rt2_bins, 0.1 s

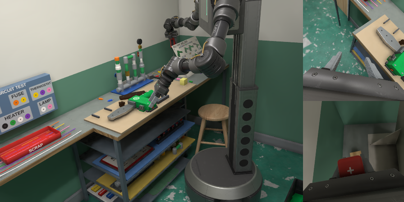R 240 -906 239, -22 -44 -87, -89 45 0, 42. L 480 289 187, 58 0 -82, 0 -100 0, 69. Base. Camera 455 1618 797, 1 -91 -41, -100 2 -8

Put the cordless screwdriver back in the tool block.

0 128 128 118 128 128 128 181 128 128 128 128 128 128 94 128 128 128
